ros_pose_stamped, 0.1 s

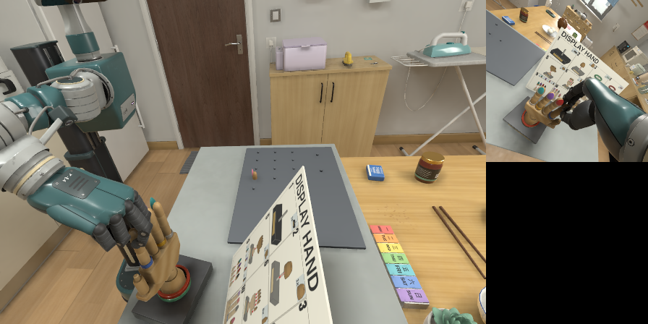R 314 -579 223, 7 3 -100, 98 -19 6, 7, tips 14 35 123, 24 58 125, 7 56 125, -10 43 56, -22 42 51. Base. Camera 498 -838 513, -1 83 -55, 100 -5 -9
pose: {position: {x: 0.3140, y: -0.5785, z: 0.2232}, orientation: {x: 0.772, y: 0.634, z: 0.034, w: 0.011}}
gripper: {position: 0.0068}
thumb: {thumb_x: 0.0140, thumb_y: 0.0352, thumb_z: 0.1235}
index: {index_x: 0.0238, index_y: 0.0583, index_z: 0.1253}
middle: {middle_x: 0.0066, middle_y: 0.0557, middle_z: 0.1246}
ring: {ring_x: -0.0100, ring_y: 0.0427, ring_z: 0.0563}
little: {little_x: -0.0218, little_y: 0.0420, little_z: 0.0511}
base: {forward: 0.0000, left: 0.0000, turn_left: 0.000}

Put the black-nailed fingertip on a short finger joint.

pose: {position: {x: 0.3144, y: -0.5788, z: 0.2253}, orientation: {x: 0.772, y: 0.634, z: 0.034, w: 0.010}}
gripper: {position: 0.0000}
thumb: {thumb_x: 0.0153, thumb_y: 0.0428, thumb_z: 0.1211}
index: {index_x: 0.0225, index_y: 0.0520, index_z: 0.1232}
middle: {middle_x: 0.0066, middle_y: 0.0543, middle_z: 0.1242}
ring: {ring_x: -0.0104, ring_y: 0.0421, ring_z: 0.0563}
little: {little_x: -0.0215, little_y: 0.0420, little_z: 0.0510}
base: {forward: -0.0001, left: 0.0002, turn_left: 0.000}
